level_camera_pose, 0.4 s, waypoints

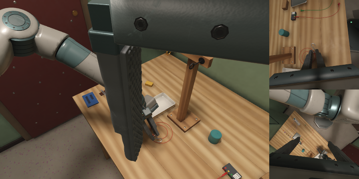R 58 152 61, 0 100 0, -95 0 32, 128. L 47 628 381, 35 93 -12, -74 19 -65, 17. Camera 1520, -3 69 72, 100 5 0
R515538265500600500405500532128 L512657345535593488426519435017

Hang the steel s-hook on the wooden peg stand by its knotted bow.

L517642348570571487458525413000
